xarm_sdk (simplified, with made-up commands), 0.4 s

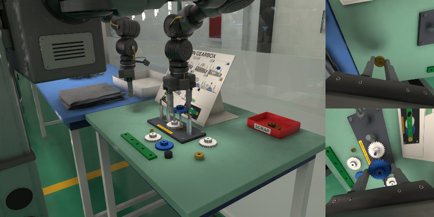R 442 -86 901, 0 0 -100, 98 -18 0, 62. L 421 234 894, 0 0 -100, -49 -87 0, 28. Base. Camera -143 -775 1220, 56 76 -33, 80 -60 -5
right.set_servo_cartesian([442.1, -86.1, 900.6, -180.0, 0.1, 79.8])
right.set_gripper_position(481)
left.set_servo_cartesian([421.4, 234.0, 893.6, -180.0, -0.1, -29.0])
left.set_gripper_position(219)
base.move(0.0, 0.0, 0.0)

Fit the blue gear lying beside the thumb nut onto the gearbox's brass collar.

right.set_servo_cartesian([442.8, -86.0, 895.3, -180.0, 0.1, 79.8])
right.set_gripper_position(404)
left.set_servo_cartesian([421.5, 234.1, 893.6, -180.0, -0.1, -29.0])
left.set_gripper_position(0)
base.move(0.2, 0.0, 0.0)
